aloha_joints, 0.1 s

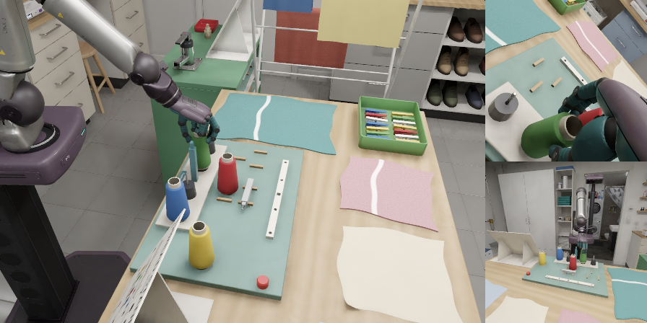R joints -6 13 -5 123 17 7 -19, 498 25 1015, 1 -1 -100, 100 6 1, 37, tips 15 21 124, 23 73 125, 6 73 125, -10 42 56, -22 42 51. Torso joints 714. Base. Camera 621 -857 1637, 0 78 -62, 100 1 1
[-0.104, 0.222, -0.094, 2.147, 0.299, 0.118, -0.333, 0.39, 0.015, 0.021, 0.124, 0.023, 0.073, 0.125, 0.006, 0.073, 0.125, -0.010, 0.042, 0.056, -0.022, 0.042, 0.051, 0.714, 0.000, 0.000, 0.000]

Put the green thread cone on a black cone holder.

[-0.064, 0.243, -0.052, 2.155, 0.318, 0.086, -0.356, 0.23, 0.015, 0.037, 0.120, 0.022, 0.064, 0.123, 0.006, 0.064, 0.123, -0.010, 0.042, 0.056, -0.022, 0.042, 0.051, 0.714, 0.000, 0.000, 0.000]
